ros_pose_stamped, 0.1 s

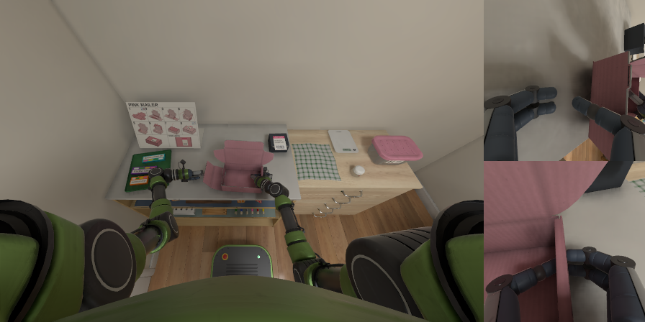R 561 -119 884, 74 -7 -67, -9 -100 0, 5, tips 0 -12 127, 12 10 129, -12 10 129. L 550 244 896, 34 -60 -72, -6 -78 62, 20, tips 0 19 130, 12 -18 131, -12 -18 131. Base. Head 0 57. Camera 99 1 1753, 54 0 -84, 0 -100 0
right_pose: {position: {x: 0.5614, y: -0.1186, z: 0.8841}, orientation: {x: 0.912, y: -0.042, z: 0.408, w: 0.018}}
right_gripper: {position: 0.0048}
right_thumb: {thumb_x: 0.0000, thumb_y: -0.0122, thumb_z: 0.1266}
right_index: {index_x: 0.0115, index_y: 0.0096, index_z: 0.1291}
right_middle: {middle_x: -0.0115, middle_y: 0.0098, middle_z: 0.1291}
left_pose: {position: {x: 0.5497, y: 0.2437, z: 0.8963}, orientation: {x: 0.928, y: 0.030, z: 0.173, w: 0.329}}
left_gripper: {position: 0.0201}
left_thumb: {thumb_x: 0.0000, thumb_y: 0.0191, thumb_z: 0.1296}
left_index: {index_x: 0.0115, index_y: -0.0181, index_z: 0.1311}
left_middle: {middle_x: -0.0115, middle_y: -0.0183, middle_z: 0.1309}
base: {forward: 0.0000, left: 0.0000, turn_left: 0.000}
head: {pan: 0.001, tilt: 1.000}

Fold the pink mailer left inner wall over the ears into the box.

right_pose: {position: {x: 0.5628, y: -0.1172, z: 0.8775}, orientation: {x: 0.905, y: -0.037, z: 0.423, w: 0.013}}
right_gripper: {position: 0.0005}
right_thumb: {thumb_x: 0.0000, thumb_y: -0.0087, thumb_z: 0.1248}
right_index: {index_x: 0.0115, index_y: 0.0050, index_z: 0.1272}
right_middle: {middle_x: -0.0115, middle_y: 0.0049, middle_z: 0.1273}
left_pose: {position: {x: 0.5498, y: 0.2264, z: 0.8941}, orientation: {x: 0.929, y: 0.026, z: 0.171, w: 0.326}}
left_gripper: {position: 0.0203}
left_thumb: {thumb_x: 0.0000, thumb_y: 0.0192, thumb_z: 0.1297}
left_index: {index_x: 0.0115, index_y: -0.0179, index_z: 0.1312}
left_middle: {middle_x: -0.0115, middle_y: -0.0184, middle_z: 0.1310}
base: {forward: -0.0001, left: 0.0000, turn_left: 0.000}
head: {pan: 0.003, tilt: 1.000}
